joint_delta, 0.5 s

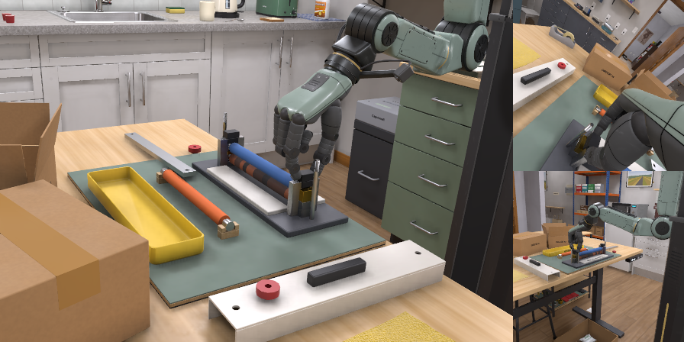R joints -35 -7 112 -9 -67 14, 465 255 101, 3 2 -100, 93 37 4, 11, tips 20 33 148, 21 74 150, 8 52 87, -13 49 77. Torso joints 769. Base. Camera 714 1079 421, -19 -91 -36, -98 18 5

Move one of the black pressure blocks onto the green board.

R499501517500483498489t502526492i504475491m500500492r500501494 B500500500
